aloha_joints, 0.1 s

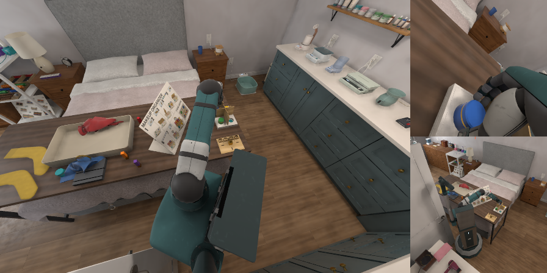R joints 83 62 75 5 -12, 155 -692 870, -12 -3 -99, 29 -96 0, 51, tips 15 14 125, 21 80 126, 4 80 125. Torso joints 707. Base. Head -70 55. Camera -35 104 1648, 20 -54 -82, -94 -34 0
[1.446, 1.088, 1.312, 0.088, -0.211, 0.53, 0.015, 0.014, 0.125, 0.021, 0.080, 0.126, 0.004, 0.080, 0.125, 0.707, 0.000, 0.000, 0.000, -1.221, 0.958]

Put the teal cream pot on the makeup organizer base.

[1.446, 1.029, 1.334, 0.125, -0.212, 0.52, 0.015, 0.014, 0.125, 0.021, 0.080, 0.126, 0.004, 0.080, 0.125, 0.707, 0.000, 0.000, 0.000, -1.220, 0.959]
